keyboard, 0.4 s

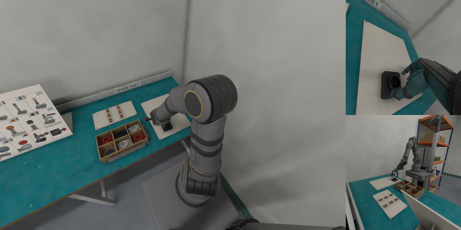R -37 631 441, 0 100 0, 33 0 95, 31, tips 13 9 105, 12 69 106, 5 36 62. Base. Camera 1484, 0 79 61, 100 0 0

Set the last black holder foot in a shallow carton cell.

> f16 w1 x7 thumb 0 5 0 index 0 -4 0
